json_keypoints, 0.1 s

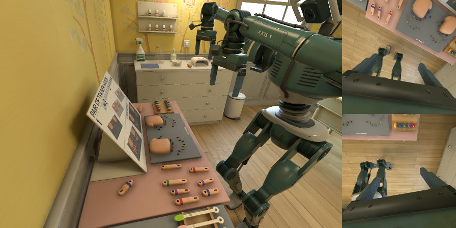R 259 -403 334, 0 0 -100, 0 -100 0, 110. L 411 -63 286, 0 0 -100, 0 -100 0, 110. Base. Camera 839 349 488, -40 -77 -50, -89 44 4
{"right": {"points": [258.8, -403.0, 454.1, 259.0, -338.1, 334.0, 259.2, -468.1, 334.1]}, "left": {"points": [410.6, -63.1, 406.3, 410.7, -128.1, 286.3, 410.7, 1.9, 286.3]}, "base": [0.0, 0.0, 0.000]}

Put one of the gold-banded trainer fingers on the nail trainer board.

{"right": {"points": [259.8, -403.9, 453.5, 259.8, -338.8, 333.5, 260.0, -468.8, 333.4]}, "left": {"points": [411.4, -63.8, 405.8, 411.4, -128.8, 285.8, 411.4, 1.2, 285.8]}, "base": [52.3, -27.3, -0.055]}
